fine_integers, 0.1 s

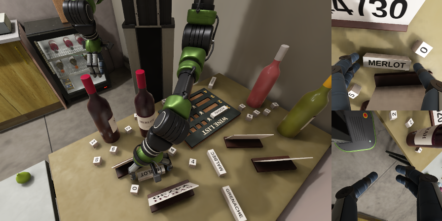R 111 -222 1015, 33 -1 -95, 95 0 33, 37, tips 0 -28 146, 12 26 146, -12 26 146. L 494 30 852, 0 0 -100, 32 -95 0, 112, tips 0 65 145, 12 -64 146, -12 -64 147. Base. Camera 719 86 1389, -70 -1 -72, 0 100 -1
11073,-22170,101507,20399,20394,3348,3661,0,-2760,14584,1151,2611,14645,-1152,2611,14645,49411,2987,85245,-30989,-5127,48,11197,0,6498,14516,1152,-6405,14641,-1152,-6414,14680,0,0,0

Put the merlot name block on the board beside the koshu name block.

11087,-22176,101506,20390,20390,3343,3753,0,-2786,14589,1151,2694,14699,-1152,2694,14699,49394,2911,84511,-31004,-5047,26,11173,0,6525,14510,1151,-6377,14629,-1151,-6352,14620,-12,-1,0
